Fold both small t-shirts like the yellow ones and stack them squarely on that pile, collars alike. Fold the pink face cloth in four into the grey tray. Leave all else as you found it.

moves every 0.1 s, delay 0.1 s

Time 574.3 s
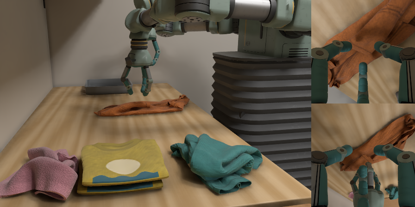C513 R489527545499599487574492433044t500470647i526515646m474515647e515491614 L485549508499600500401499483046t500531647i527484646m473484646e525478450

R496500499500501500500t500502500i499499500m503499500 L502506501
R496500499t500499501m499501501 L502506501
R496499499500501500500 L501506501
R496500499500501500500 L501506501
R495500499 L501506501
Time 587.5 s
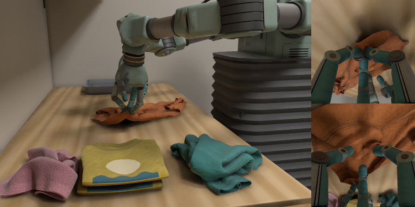C513 R480553493502599490590494457040t500472647i524514646m475514647e509509561 L478554464487596524404493473002t500510644i508497643m492497643e544488409

R501505498
R501505499
R501505500
R502506500
R502506499
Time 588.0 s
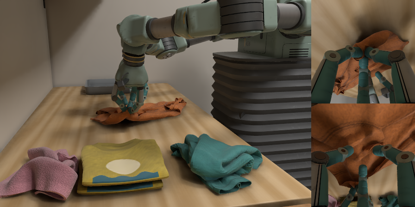C513 R480556492502599490590494457040t500472647i524514646m475514647e510512559 L478554464487596525404493473002t500510644i508497643m492497643e544488409

R502506499
R501505499
R501505500
R501505500
R501506501
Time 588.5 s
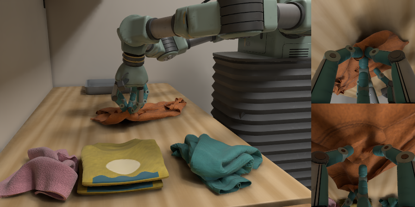C513 R480559491502599490590494457040t500472647i524514646m475514647e511514559 L478554464487596525404493473002t500510644i508497643m492497643e544488409

R501506501
R501506501
R502506500
hold
hold
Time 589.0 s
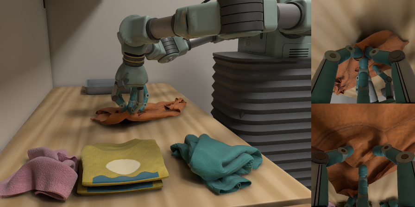C513 R480562491502599490590494457040t500472647i524514646m475514647e512516558 L478554464487596524404493473002t500510644i508497643m492497643e544488409

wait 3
Rt500501499m502499499
Rt500509497i490495497m511494496
Rt500516494i482489492m520489491
Rt500519492i477487488m523487488
Rt500514494i482490490m518490490
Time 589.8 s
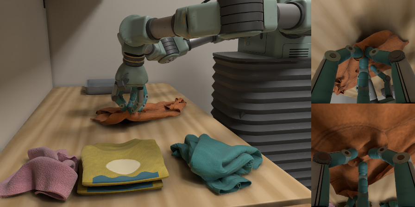C513 R480562491502599490590494457013t500484643i513507642m488506641e512516558 L478554464487596525404493473002t500510644i508497643m492497643e544488409

Rt500509497i489494495m510494495
Rt500506499m508496497
R501499501t500490506i510507508m490507508
Rt500495504i504503505m497503505
Rt500493504i508506506m491507506
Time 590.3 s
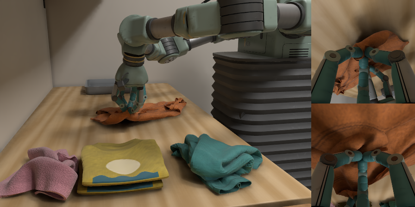C513 R480562491502599490590494457006t500487644i509505642m492504642e512516558 L478554464487596525404493473002t500510644i508497643m492497643e544488409

Rt500497502i505503503
Rm495503502
R501496502t500506501i497498501m502499501
R500490504t500505500
R499481506t500505500
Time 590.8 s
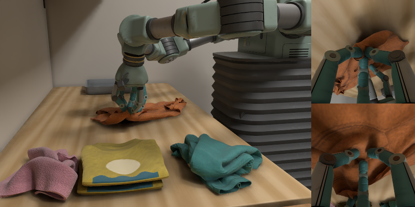C513 R480562491502599490590494457015t500485647i514508647m486508647e512516558 L478554464487596525404493473002t500510644i508497643m492497643e544488409

R498474509t500506500i495497500m504497500
R497470512t500505500i495497500m504497500
R495468516t500505500i495497500m504497500
R494468520499500501500t500506500i495497500m505497500
R492469524t500504500m505497500
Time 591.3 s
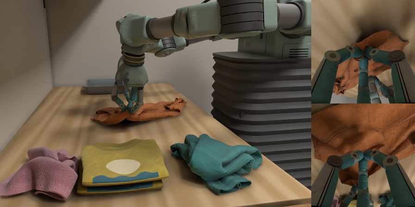C513 R478552495502599490590494457001t500492647i508504648m492505647e509510562 L478554464487596525404493473002t500510644i508497643m492497643e544488409

R492472527498500502500t500506497i492495495m507496496
R491475529497500502500t500505497i493496496m505497497
R491479529497500502500m505497497
R491483527498500502500t500506497i493495496m507496497
R492488524498500502500
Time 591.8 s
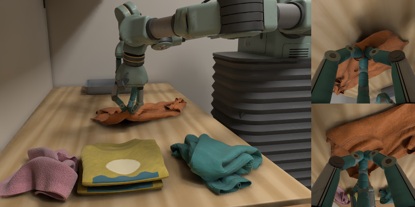C513 R475541506499599486590495457000t500494647i506504648m493504647e507503573 L478554464487596525404493473002t500510644i508497643m492497643e544488409

R496492516
R499496508
Rt500505497i493496496m506497496
hold
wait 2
R503500497501500500500m506497497
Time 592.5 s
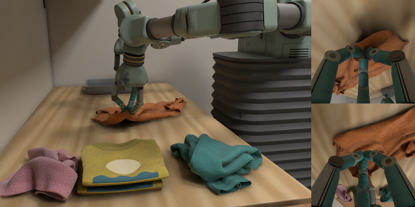C513 R473539511497599485590496457000t500493647i506504648m493504647e507502578 L478554464487596524404493473002t500510644i508497643m492497643e544488409

R504502493502500499500t500503498i495497497m505497498
R506504489503500499500t500498499i500500498m500500499
R506505487503500499500t500496499i502502499m498501499
R507506484503499499500t500489499i509506499m492505499
R508508484504499499500t500496500i504503500m497502500e502504476
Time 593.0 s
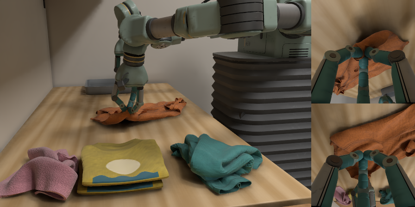C513 R474541508499599488590496457001t500491647i507505647m492504647e507502575 L478554464487596524404493473002t500510644i508497643m492497643e544488409

R509510482504499499500t500490500i509505500m491506500e503506474
R509512482504500499500t500496500i505502500m495503500
R508513482503500499500t500491500i509505500m491505500
R508514484503500499500t500496500i504502500m496502500
R508515486t500494500i506503500m494503500
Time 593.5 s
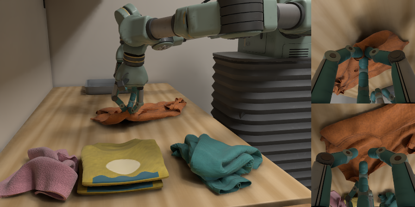C513 R477545500501600493591497458023t500480646i517510646m483510646e507503565 L478554464487596524404493473002t500510644i508497643m492497643e544488409

R507515487
R506515489t500496500i504502500m495502500
R505513490t500496500i504502500m496502500
R505512492
R504510493
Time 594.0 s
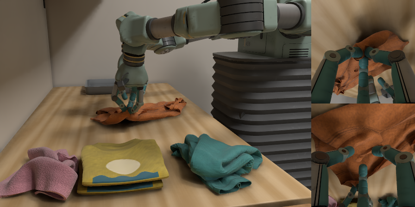C513 R479552494501600495591497458038t500473646i523514646m476513646e509507559 L478554464487596524404493473002t500510644i508497643m492497643e544488409

R503506497
R502502499
hold
R501499501
hold
hold
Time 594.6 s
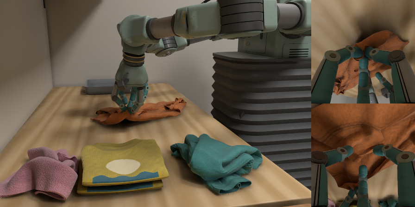C513 R480555492501600495591497458042t500471646i525515646m475514646e510509557 L478554464487596524404493473002t500510644i508497643m492497643e544488409

R501500501
R501502500
R500504500499500500500
R500505500
R499505500
R500505500499500500500
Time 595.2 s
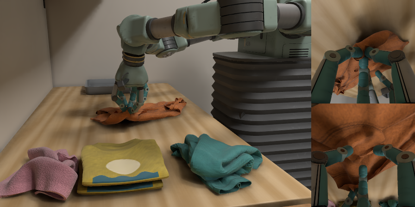C513 R480557492501600495591497458042t500471646i525515646m475514646e510510557 L478554464487596525404493473002t500510644i508497643m492497643e544488409

R500505499
R500506499499501500500
R500506499499501500500
R500506500
R499505500498500500500
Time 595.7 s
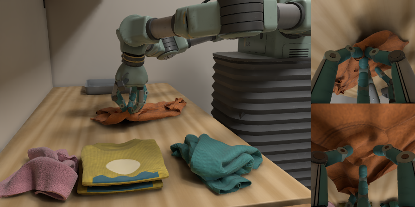C513 R479560491501600494590496457042t500471646i525515646m475514646e511513556 L478554464487596525404493473002t500510644i508497643m492497643e544488409

R499505500
R499505500
R500505500
R500505499499500500500
hold
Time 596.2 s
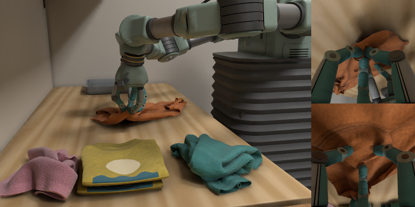C513 R478563491502600492590495457042t500471646i525515646m475514646e512515556 L478554464487596524404493473002t500510644i508497643m492497643e544488409

hold
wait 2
Rt500501500i498499500m502499500
Rt500504499i493496498m506497498
Rt500512496i484491494m516491494
Rt500519492i477487488m523487488
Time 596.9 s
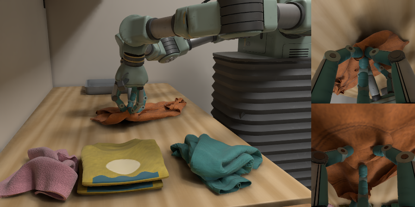C513 R478564490502600491590495457038t500472646i523514646m477513646e512515556 L478554464487596525404493473002t500510644i508497643m492497643e544488409

Rt500517493i480488489m520488489
Rt500512496i487492493m513492493
Ri493496498m507497498
Rt500506499i492497497m508497497
Rt500507498i490496496m510496496
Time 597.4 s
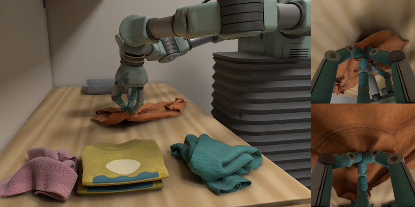C513 R478564490502600491590495457000t500490641i506502639m494501638e512516556 L478554464487596525404493473002t500510644i508497643m492497643e544488409

Rt500509498i489495496m511495496
Rt500507499i492497498m508497498
Rt500506498i493497498m507498498
hold
Rt500512493i485493491m515493491
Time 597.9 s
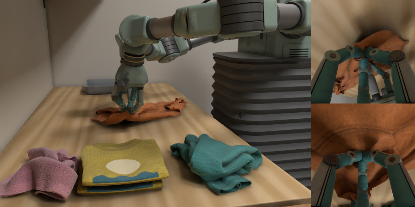C513 R478564490502600491590495457000t500491644i506502642m494502642e512515556 L478554464487596525404493473002t500510644i508497643m492497643e544488409

Rt500514493i483491489m517491489
hold
Rt500513492i483491488
Rt500514492m517491488
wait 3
Rm518491488
hold
Ri482491488
hold
Ri482490487
hold
R501496502
R501488504
R500479507
R499472510
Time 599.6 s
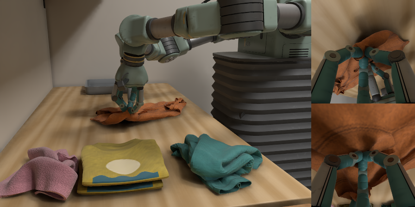C513 R478563490502600491590495457000t500492644i505502643m495502643e512515556 L478554464487596525404493473002t500510644i508497643m492497643e544488409

R498468513
R497466516
R496468518t500501502i500501503m499501503
R498478513499500501500
Rt500502501m501501502
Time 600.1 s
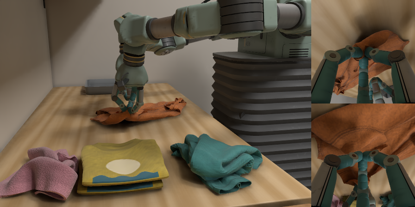C513 R477550496501600491590495457000t500491646i506503645m493503645e508506563 L478554464487596525404493473002t500510644i508497643m492497643e544488409

Rt500505500i497498501m504499501
Rt500505498i495497498m505498498
Rt500506497i494497497m505497497
R502499500t500505497
R502499499t500502498i498499498m502499498
R503500497501500500500t500496499i503502499m497502499
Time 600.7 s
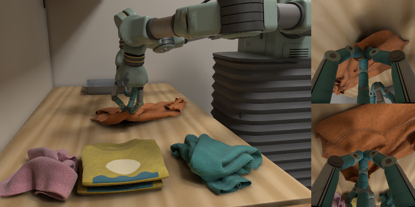C513 R476548497501600490590495457000t500492647i506504647m493504647e508506563 L478554464487596525404493473002t500510644i508497643m492497643e544488409

R503501495t500495499i505503499m496503499
R503502494502500500500t500494500i506503500m494503500
R503504493502500500500t500494500i506503500m494503500
R503506493502500500500t500493500i507504500m493504501
R503509494502500500500t500494500i506503500m494503500
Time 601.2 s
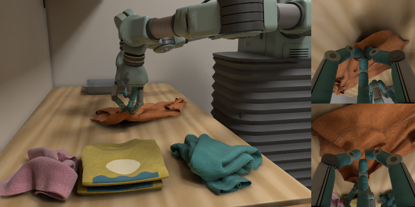C513 R477550495501600492590496457012t500486647i512507646m488507646e509506560 L478554464487596524404493473002t500510644i508497643m492497643e544488409

R503512495502500500500t500494500i506504500m494504500
R503515496
R503518497t500496500i504502500m496502500
R503521497
R502521498t500497500i503501500m497501500
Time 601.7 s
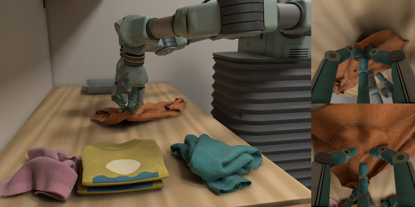C513 R478555492501600495590497457029t500478646i519511646m481511646e510508556 L478554464487596525404493473002t500510644i508497643m492497643e544488409

R501521498
R501516500
hold
hold
hold
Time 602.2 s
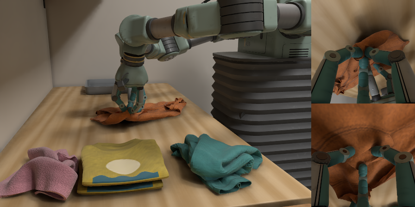C513 R478564491501600495590497457034t500475646i522512646m478512646e512514555 L478554464487596525404493473002t500510644i508497643m492497643e544488409

hold
hold
hold
R501499501
R501500501
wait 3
R501500501t500501500i499500500m501500500
Rt500506498i492496497m508496497
Rt500516493i480489490m520489490
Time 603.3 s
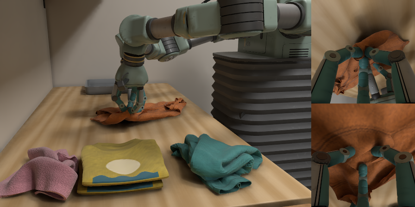C513 R478564491501600495590497457033t500476646i522512646m478512646e512514555 L478554464487596524404493473002t500510644i508497643m492497643e544488409

R502500501t500524488i471483481m529483481
Rt500519491i478487486m522487486
Rt500507498i490495496m510495496
R501500501t500503500i495498500m504499500
Rt500500501i498500501m501500501
Rt500500502i500501502m499501502
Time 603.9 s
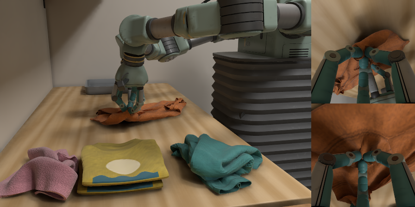C513 R478565491501600495590497457003t500488642i508504641m492504641e512514555 L478554464487596525404493473002t500510644i508497643m492497643e544488409

R501500501t500498502i502502502m498502502
Ri503502502m497503502
Rt500497502i503502502m498502502
Rm498502502
Rt500496502i503502502m498501502
Rt500494502i505503502m496502502
Rt500492502i507504502m494503501
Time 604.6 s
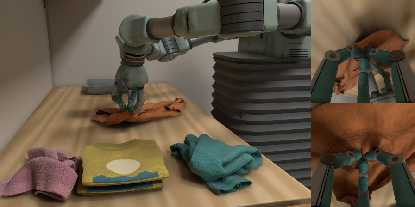C513 R478565491501600495590497457009t500488644i511506644m488507645e512515555 L478554464487596524404493473002t500510644i508497643m492497643e544488409

Rt500492502m494503501
R501501502t500492503i506503502m495503502
Rt500496503i503501502m498501502
Rt500501500i496497498m505497498
R501500502t500510496i485491492m516491491
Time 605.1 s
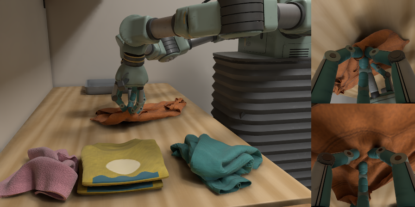C513 R478565491501600495590497457019t500484645i515509646m483509647e512515555 L478554464487596524404493473002t500510644i508497643m492497643e544488409

Rt500515492i478488487m523487486
R501500502t500512494i484491490m516491490
Rt500516491i480489486m520489486
hold
R501500501
Rt500515492i481490487m518490487
Rt500513493i482490488m517491488
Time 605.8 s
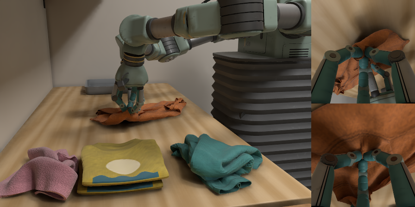C513 R478565491501600495590497457002t500490643i508504642m492504642e512515555 L478554464487596524404493473002t500510644i508497643m492497643e544488409

Rt500512494i484491490m516491490
R502501501i485492491m514492491
Rt500511494
R501500501t500518489i477487483m522488483
Rt500519488i476486481m524487481
hold
R502501501
hold
R502500501
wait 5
R501494503
R500490505
R499483507
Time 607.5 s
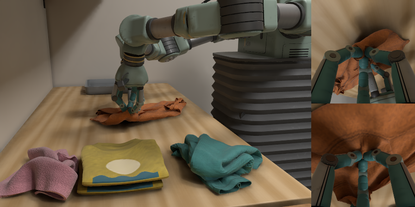C513 R478565491501600495590497457002t500490644i508504643m493504643e512515555 L478554464487596525404493473002t500510644i508497643m492497643e544488409

R499478508
R498474508
R499474508
R499476508
R499480507
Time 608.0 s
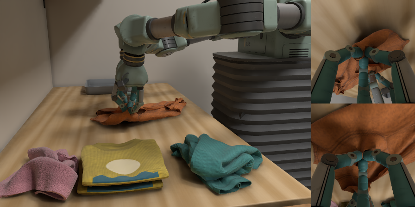C513 R477556494501600495590497457002t500490644i508504643m493504643e510509558 L478554464487596524404493473002t500510644i508497643m492497643e544488409

R500487505
hold
hold
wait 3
R500492505499499501500 L501496501
R498485510498499501500 L501494500
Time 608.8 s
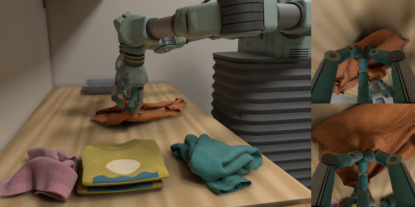C513 R477552495501600495590497457002t500490644i508504643m493504643e509506559 L478554464487596525404493473002t500510644i508497643m492497643e544488409

R496479515497498501500 L501492499501500500500
R495478518497498501500 L501492499
R495478519497498501500 L501492499
R495479521496498502500 L500491499501500500500
R494480524496498502500 L500491498
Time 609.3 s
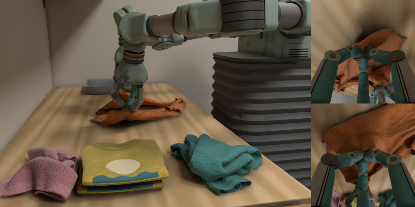C513 R475545500500600492591497460002t500490644i508504643m493504643e507503566 L478552463487596525404494473002t500510644i508497643m492497643e544487409

R493483527495498502500 L500491498502501501500
R491488531495497501500 L501491498502501501500
R491493534494497501500 L501490498503500501500
R490497537493496501500 L501491497503500501500
R489500539491496501500e506519535 L501491497503500501500
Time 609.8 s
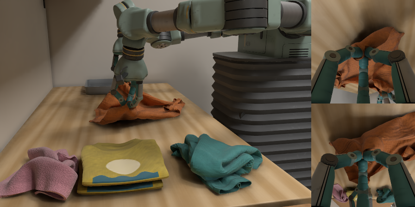C513 R472539511498599485593497463002t500490644i508504643m493504643e507502579 L478549462486595528404494474002t500510644i508496643m492497643e545486407

R489502540491496500500e509523534 L500494497503500501500
R489503540491496500500e509521531 L500496498504500501500
R489504537492496500500 L500498498
R490506534492496501500 L500500497504500500500
R491509530493497501500 L500501497503500500500
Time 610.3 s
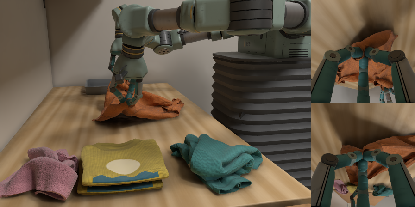C513 R467540527498596472595493469002t500490644i508504643m492504643e510510594 L478547461485593533404494473002t500510644i508496643m492497643e547487405

R492512527493497501500 L500502497503500501500
R493513523494498501500 L500502499502500501500
R494514521494498500500 L500502499502500501500
R494513519495498500500 L500503499502500500500
R495512517495498500500 L500503499502500500500
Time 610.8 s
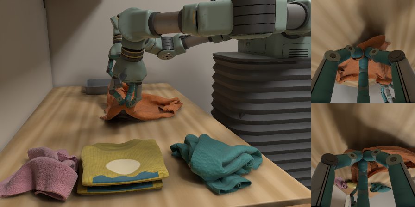C513 R464545538498593463596491474002t500490644i508504643m492504643e515517602 L477548460485592536404495473002t500510644i508496643m492497643e548489404

R497508511497499501500 L500502499
R499504506
L501499500
hold
hold
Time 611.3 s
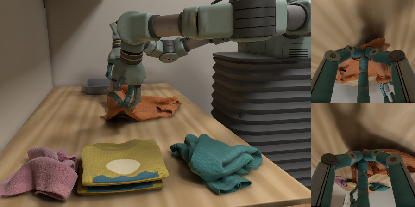C513 R462549542499591459597491476002t500490644i508504643m492504643e517520605 L477549460485591538404495473002t500510644i508496643m492497643e548490404

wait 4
L501499500
R500500502 L501501499
R500502503 L501503497
R500504505 L501504496
R500505505 L501504496500500501500
R499505505 L501504496
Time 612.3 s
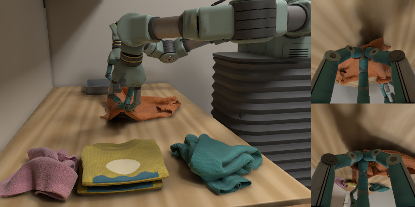C513 R462550543498591459597491476002t500490644i508504643m492504643e517521605 L477550459485591538404495473002t500510644i508496643m492497643e549491404

R499505505 L501505496
R499504505 L501505496
R500504505 L501505496
R500504505 L501504496
R499504505 L501504496
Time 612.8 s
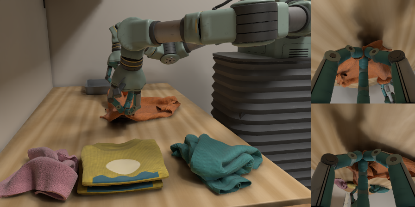C513 R461553545499591459597491476002t500490644i508504643m492504643e518522605 L476553457484591538404494473002t500510644i508496643m492497643e549492403

R499504505t500519488 L501504496
R499504505 L501505495
R499504505500500500500 L501505495
R499504506i476486481 L501505496
R500504505 L501504496
